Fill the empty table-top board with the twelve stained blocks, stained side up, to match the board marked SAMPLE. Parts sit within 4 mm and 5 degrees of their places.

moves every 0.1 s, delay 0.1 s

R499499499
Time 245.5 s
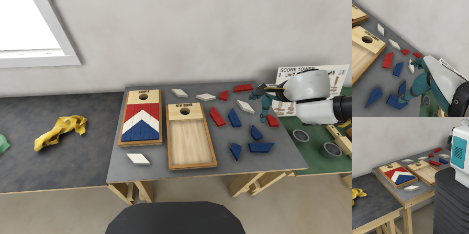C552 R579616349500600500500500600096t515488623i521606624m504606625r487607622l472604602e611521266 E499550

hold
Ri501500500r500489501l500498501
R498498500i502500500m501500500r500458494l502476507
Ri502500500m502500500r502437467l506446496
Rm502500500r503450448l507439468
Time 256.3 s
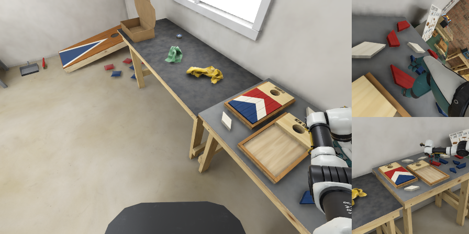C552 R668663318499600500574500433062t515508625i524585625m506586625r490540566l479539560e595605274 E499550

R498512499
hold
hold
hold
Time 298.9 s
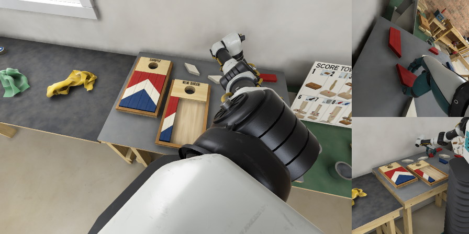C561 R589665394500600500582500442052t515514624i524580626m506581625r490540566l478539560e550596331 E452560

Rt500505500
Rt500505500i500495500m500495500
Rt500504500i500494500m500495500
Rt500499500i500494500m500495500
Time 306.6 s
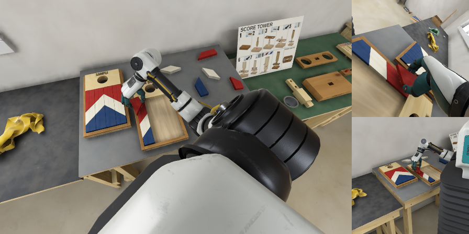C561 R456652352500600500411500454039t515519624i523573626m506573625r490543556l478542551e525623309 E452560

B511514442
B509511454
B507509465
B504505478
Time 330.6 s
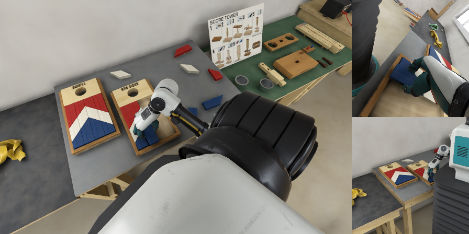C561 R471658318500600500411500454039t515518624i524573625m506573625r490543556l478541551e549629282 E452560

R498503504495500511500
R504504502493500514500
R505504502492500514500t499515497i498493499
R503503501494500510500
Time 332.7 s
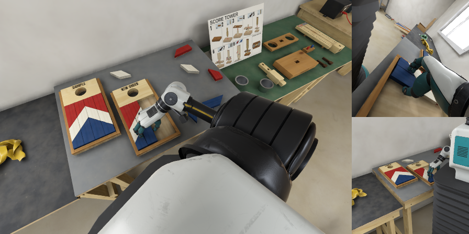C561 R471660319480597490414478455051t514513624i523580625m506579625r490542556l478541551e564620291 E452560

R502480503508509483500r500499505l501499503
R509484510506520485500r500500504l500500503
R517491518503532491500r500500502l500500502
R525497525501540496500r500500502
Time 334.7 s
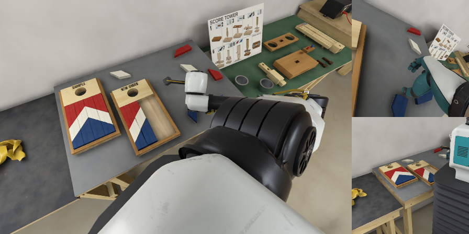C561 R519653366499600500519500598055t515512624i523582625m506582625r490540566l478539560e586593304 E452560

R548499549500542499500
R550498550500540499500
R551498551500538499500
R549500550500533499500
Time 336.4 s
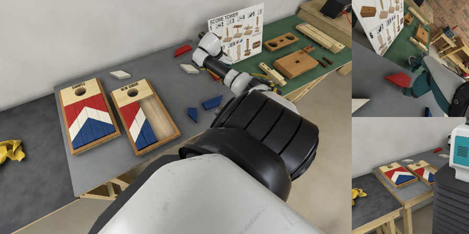C561 R560656406500600499593500536055t515512624i523582625m506582625r490540566l478539560e564601320 E452560

hold
hold
R498505499
R498512499
R497518498
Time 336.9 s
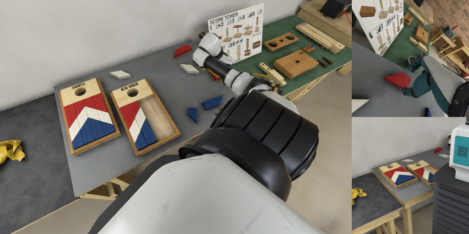C561 R561657406500600500593500536055t515512624i523582625m506582625r490540566l478539560e564601320 E452560

R499517498t500501500
R499512499t500506500i500497500m500498500r500500499l500501499
R500506499t500501500i501500500m500500501r500499500l501500500
R499502499501500500500t500505500i500497500m500497500r500500499l501500500
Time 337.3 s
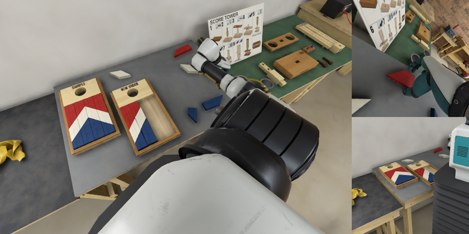C561 R560664406500600499593500536053t515513624i523581625m506581625r490540566l478539559e560605319 E452560

Rt500498500i501500500m500499500r500500501
Ri500499500r500501500
R500498499t500504500i500495500m500495500
Rt500505500
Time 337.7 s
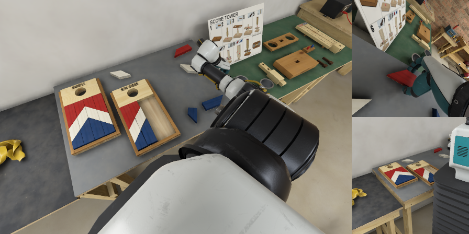C561 R560665406500600500593500536050t515514624i524580625m506580625r490540566l479539559e559605318 E452560

Ri500495500m500495500
Rt500501500i500495500m500495500
Rt500502500i500499500m500499500
Rt500509499i499497499m500497499r500500498l500500499
Rt501515497i499495499m500496498r500500497l500500497
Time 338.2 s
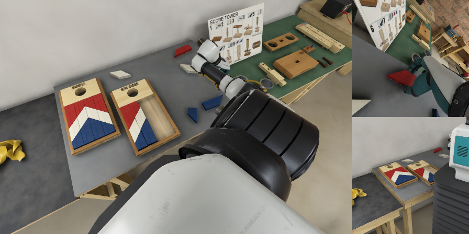C561 R560665406500600500593500536042t515517625i524574626m506574626r490541566l479539559e559605318 E452560

Rt501515497i499494499m500494498
Rt501515497i500492499m500492498r500500497l501500497
Rr500500497
Rl501501498
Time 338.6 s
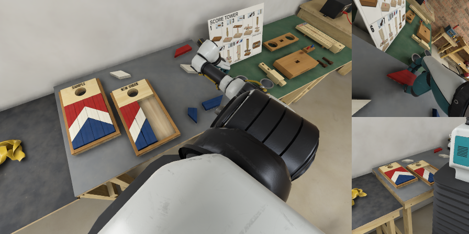C561 R560665406500600500593500536040t515520624i524574625m506575625r490541563l479539556e560605318 E452560

Rr500500497l500500498
hold
Rr500501497l500500498
R499493499
R499486499
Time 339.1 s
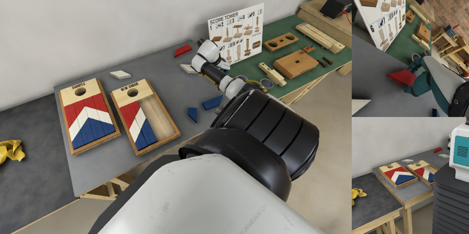C561 R560665406500600500593500536039t515520624i524574625m507574625r490541558l479539553e560605318 E452560

R499477498r500501498l500501499
R497473497500499500500
R493473495500497500500
R488478493500495500500r499501499l500501499
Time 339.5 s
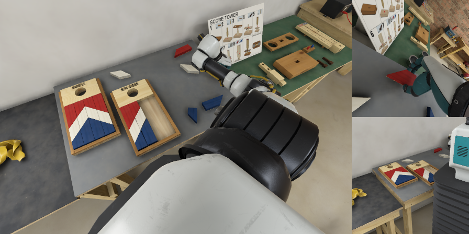C561 R560657406500600500593500537039t515520624i524574625m507574625r490542556l478540552e564602319 E452560

R474485486500488500500
R455492476499478500500
R439497468499467500500
R434499465499461500500
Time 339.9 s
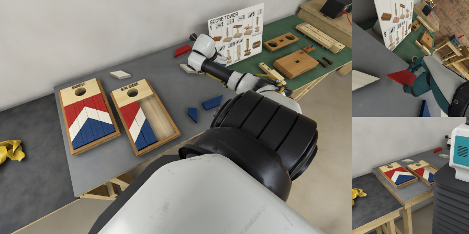C561 R548653400500600500584500554039t515520624i524574625m507574625r490543556l478541551e569599317 E452560

R435499466500457501500
R439499468500456501500
R443499470500454501500
R447499472500455500500
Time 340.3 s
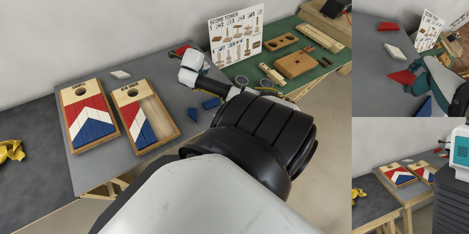C561 R525652388500600500544500590039t515520624i524574625m507574625r490543556l478541551e572604310 E452560

R450499474500454500500
R452499476500454501500
R455499478500454501500
R457499479500455501500
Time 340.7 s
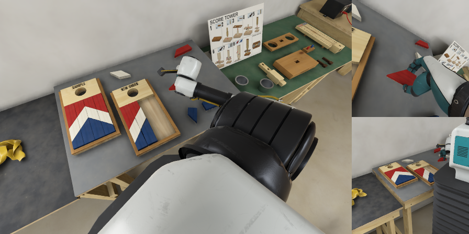C561 R506652379500600500486500599039t515520624i524574625m507574625r490543556l478541551e573607305 E452560

R459499480500455500500
R460499480500455501500
R462499481499456501500t502514497l500501500
R464499483499457501500
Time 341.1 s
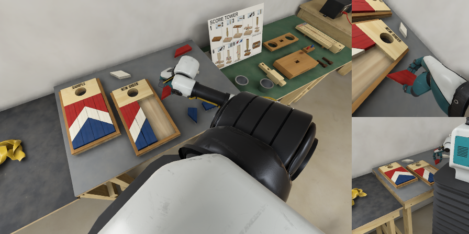C561 R491653372501600500434500575039t515520624i524574625m507574625r490543556l478541551e572608304 E452560

R466498484500458501500
R467499484500458501500
R468499484500457500500
R468499484500456500500
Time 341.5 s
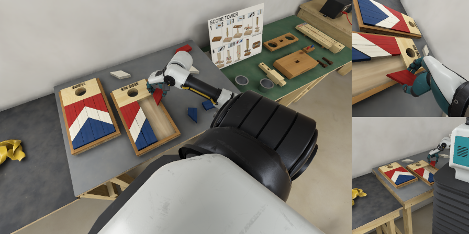C561 R481653367500600500407500537039t516519624i524574625m507574625r490543556l478542551e564612308 E452560

R468499484500455500500
R468501484499455500500
R472503486499461500500
R479504489499471501500
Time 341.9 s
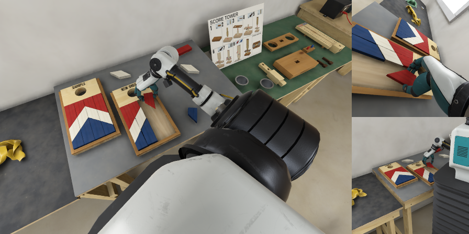C561 R468653360501600500403501474039t516519624i524574625m507574625r490543556l478542551e545618311 E452560

R489503494500483501500
R496501497
hold
hold
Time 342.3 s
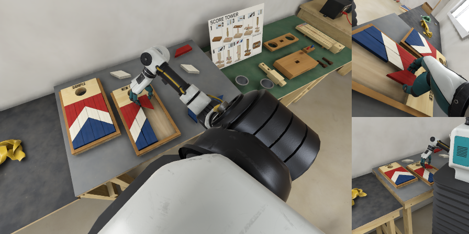C561 R464655358500600500411500454039t516519624i524574625m507574625r490543556l478542551e533620312 E452560

hold
R500503499
R500508499500501501500
R497508500
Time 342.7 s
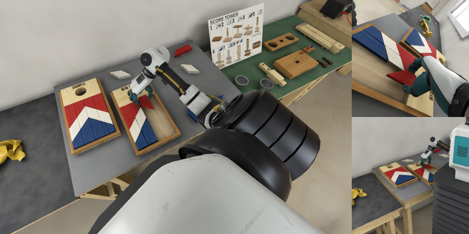C561 R464656358500600500411500454039t516519624i524574625m507574625r490543556l478542551e533620312 E452560

R494504501499500501500
R495502501497500505500
R499503501494500510500
R504504502493500514500
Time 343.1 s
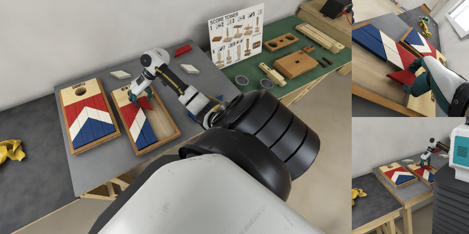C561 R462658359495600497411495455039t516519624i524574625m507574625r490543556l478542551e532620312 E452560

R505503502493500515500
R504502501495500510500
hold
hold
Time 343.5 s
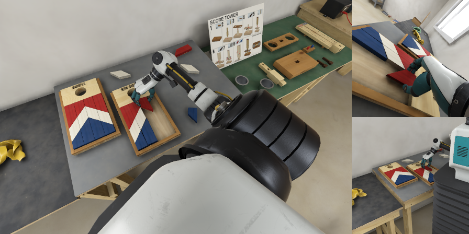C561 R463660360480597490413477456039t516519624i524574625m507574625r490543556l478542551e539617314 E452560

hold
Rt500508499i499496499m500497499
Rt499500500i500499500m500499500
Rt500498500i500502500m500502500
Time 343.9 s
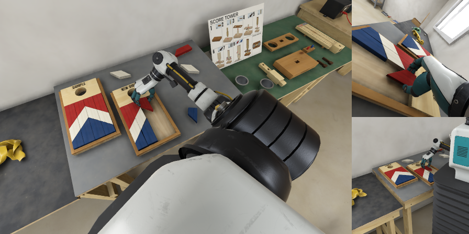C561 R463660360480597489413477456040t516519624i524574625m507574625r490543556l478542551e539617315 E452560

Rt500496500i500505500m500505500
Ri500504500
Rt500499500m500503500
Ri500501500r500498504l501498503
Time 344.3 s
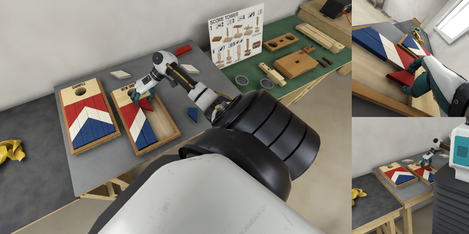C561 R463660359480597489413477456048t516515624i524578625m507578625r490543556l478542551e539617314 E452560

Rr500499504l501497504
R500495499501500498500t500498500i500502500m500502500r500498507l500499503
R499489499503500494500l500500502
R502482500506501489500t499497500i500503500m500503500r500500504l501500502
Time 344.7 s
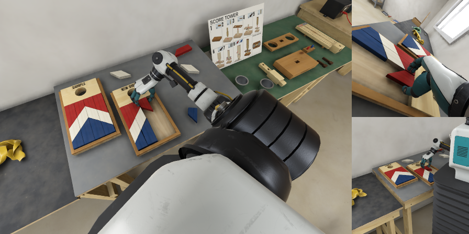C561 R463659360481598490413479456050t516514624i524579625m507580625r490541562l478540555e539617314 E452560

R507478502509501484500r500500502l501500502
R521482509508501485500r500500502
R539489518505502491500l500500502
R554496526502503496500r500500501
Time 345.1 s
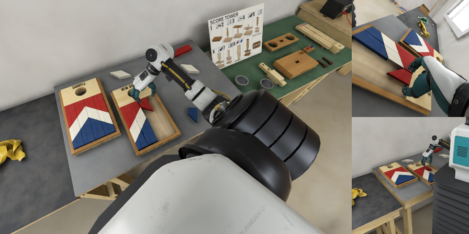C561 R468653362499600499410498456055t515512624i524582625m507582625r490540565l478540557e538617315 E452560

R560498528501503499500l500500502
R560498528500503500500
R559498528500503500500
R558498528500503500500l501499501
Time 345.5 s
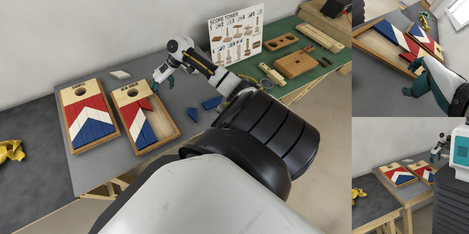C561 R490653372500600500409500459055t515512624i524582625m507582625r490540566l478540559e556605321 E452560

R558499528500503500500
R558499528500503500500
R559499528500504500500
R559498528500504500500
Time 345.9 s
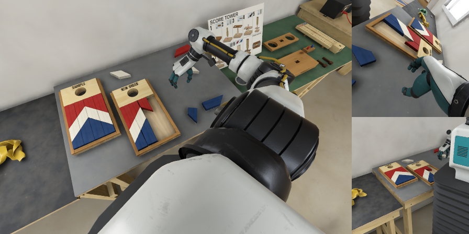C561 R512653383500600500407500463055t515512624i524582625m507582625r490540566l479539560e568590325 E452560

R559498528
R551498524500502499500
R536498516500502499500
R520499508
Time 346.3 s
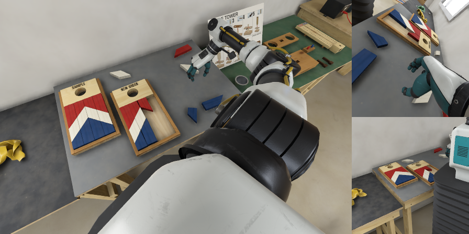C561 R531653392500600500406500466055t515512624i524582625m507582625r490540566l479539560e569584328 E452560

R508498502
hold
hold
hold
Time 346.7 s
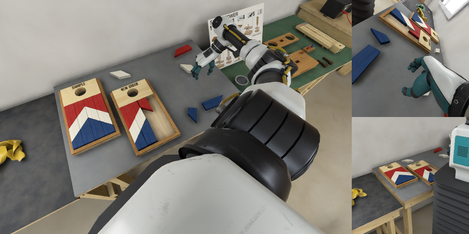C561 R537653394500600500405500467055t515512624i524582625m507582625r490540566l479539560e568584329 E452560

hold
B498497503
B496492509
B493486516
B490481522
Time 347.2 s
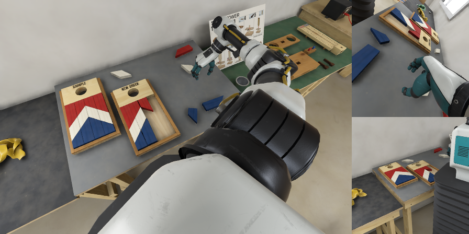C561 R537652394501600500405501467055t515512624i524582625m507582625r490540566l479539560e569584329 E452560

B487475528
B486471532
B484468536
B483466539
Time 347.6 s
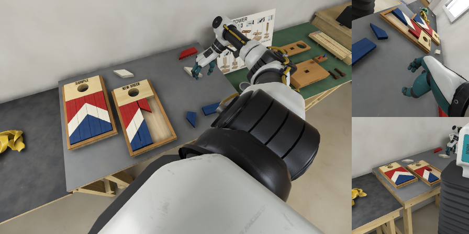C561 R537653394500600500405500467055t515512624i524582625m507582625r490540566l479539560e567585328 E452560

B482464542
B482463541
B482463541
B483466538
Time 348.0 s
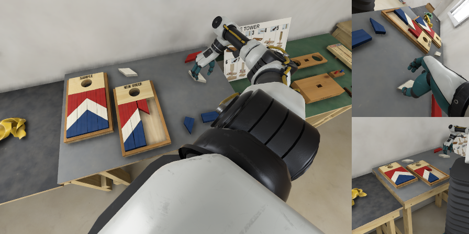C561 R537653394500600500405500467055t515512624i524582625m507582625r490540566l479539560e567584327 E452560

B485469536
B486472532
B488476527
B490481521
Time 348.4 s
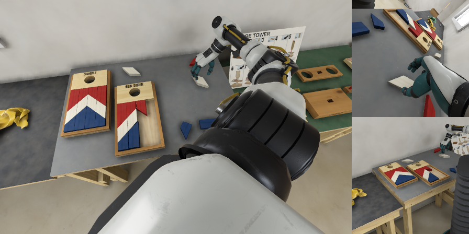C561 R536653394500600500405500467055t515512624i524582625m507582625r490540566l479539560e567584327 E452560

B493487515
B496493509
hold
hold
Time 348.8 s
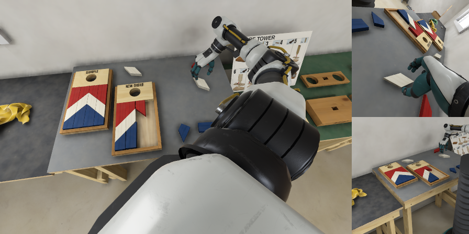C561 R536653394500600500405500467055t515512624i524582625m507582625r490540566l479539560e567584328 E452560

R499498498
hold
hold
R501513498
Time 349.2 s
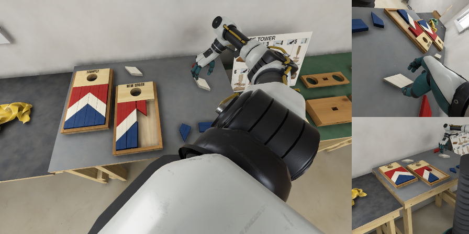C561 R537653394501600500405500468055t515512624i524582625m507582625r490540566l479539560e568584329 E452560

R501526498
R499531497500501501500
R498522498t500501500i499499500
R499512498t500506500i499497500m499498500l500500499
